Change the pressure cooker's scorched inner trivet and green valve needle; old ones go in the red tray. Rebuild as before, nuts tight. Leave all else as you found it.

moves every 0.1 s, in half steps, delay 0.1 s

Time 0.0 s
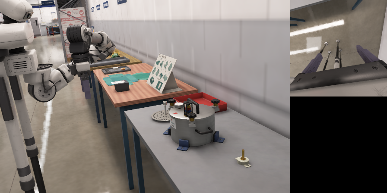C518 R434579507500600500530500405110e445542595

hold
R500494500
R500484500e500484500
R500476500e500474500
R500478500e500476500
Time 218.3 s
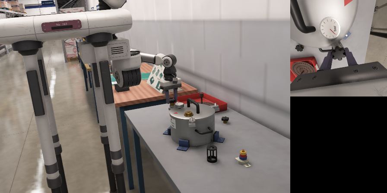C518 R526630613500600500402500478039e442560648

R500500500500612500500
R500500500500614500500
R500500500500614500500e501518502
R500500500500612500500
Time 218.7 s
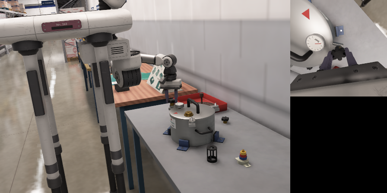C518 R526630613500600500413500549039e442562648

R500500500500612500500
R500500500500612500500
R500500500500612500500
R500500500500614500500e499516502
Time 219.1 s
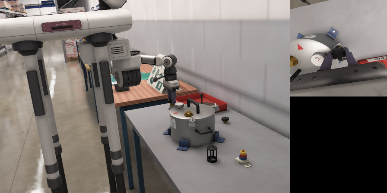C518 R526630613500600500477500597039e443565649

R500500500500614500500
R500500500500612500500
R500500500500612500500
R500500500500612500500
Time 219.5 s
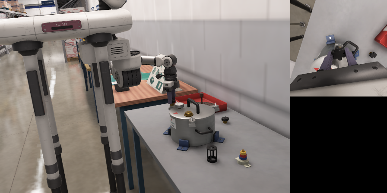C518 R526630613500600500566500575039e443568649

R499500502500612500500e500514500
R499500502500614500500
R499500502500614500500
R499500502499612502500
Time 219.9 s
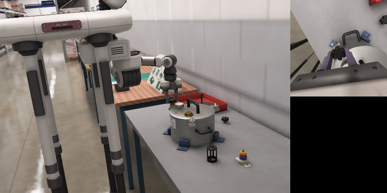C518 R526630613500600500599500512039e442570649

R500500500499612502500
R499500502500612500500e500516500
R499500502500606500500
R499500502499566502500
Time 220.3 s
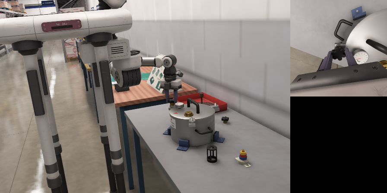C518 R526630613500600500570500429039e442573649

R502500501499526502500
hold
hold
R500500500500500500500
hold
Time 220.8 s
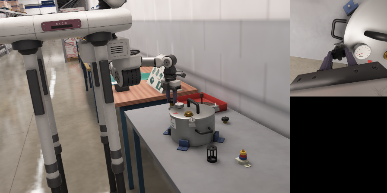C518 R526630613500600500563500422039e442573649

hold
hold
R500500500500500500513
hold
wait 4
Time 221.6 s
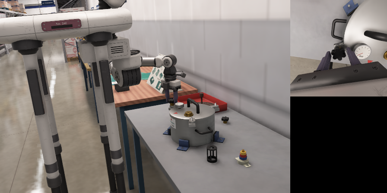C518 R526630613500600500563500422052e442573649

hold
hold
R500480500500504500500
R504462501500502500500
R511446505500488500503
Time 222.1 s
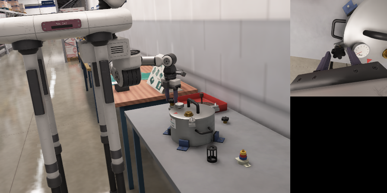C518 R526627613500600500562500421052e442572649

R524442511500470500500
R548458521500438500500
R570482531500408500500
R579502536500394500500
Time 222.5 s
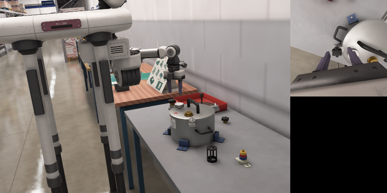C518 R533617617500600501585501447055e448565651

R581514537500392500500
R581526537500390500500
R583534537500390500500
R583542537502390499500
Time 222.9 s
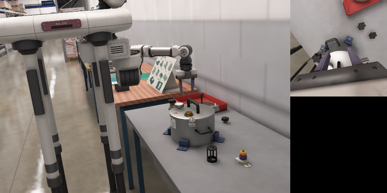C518 R551621624499600500597501525055e463560653

R581550537502392499500
R580558534501392498500
R580566534501394498500e571538500
R573576534502402499500
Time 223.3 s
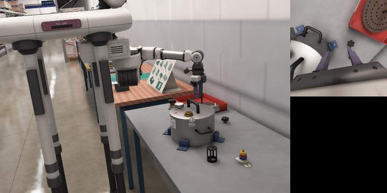C518 R569632632499600500549501587055e479562654

R566584530502412499500
R551592524501430498500
R537592517501448498500
R520574510501470498500
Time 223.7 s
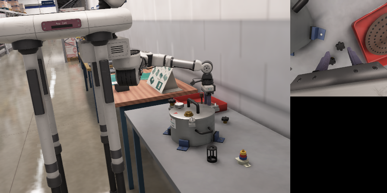C518 R582650638500600500491500600055e493572652

R510550503500488500500
R502526501
hold
hold
